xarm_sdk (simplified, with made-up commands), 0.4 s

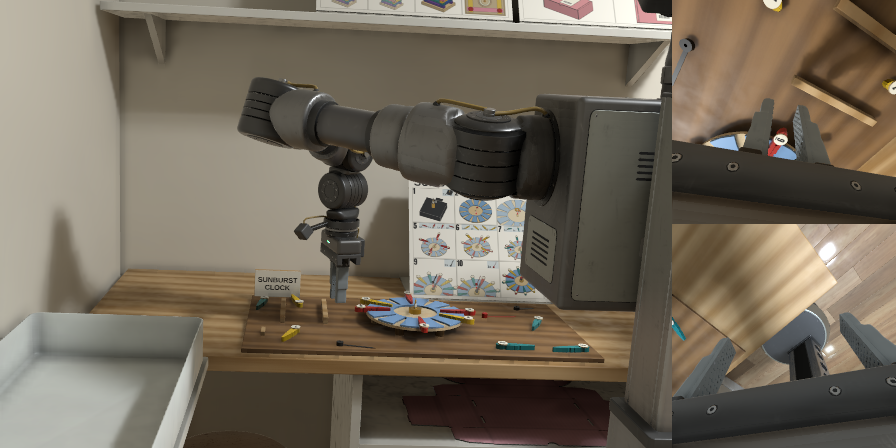R 403 -283 258, 0 0 -100, -50 -87 0, 110. L 493 419 71, 1 0 -100, 97 25 1, 22. Camera -963 526 488, 98 -7 -19, -6 -100 5
right.set_servo_cartesian([402.9, -282.6, 258.3, 180.0, 0.2, -29.9])
right.set_gripper_position(850)
left.set_servo_cartesian([493.0, 418.9, 70.7, 179.7, 0.2, 104.6])
left.set_gripper_position(174)

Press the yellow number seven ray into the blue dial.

right.set_servo_cartesian([402.7, -283.6, 257.9, 180.0, 0.2, -30.0])
left.set_servo_cartesian([430.9, 496.1, 65.1, 180.1, -0.1, 148.6])
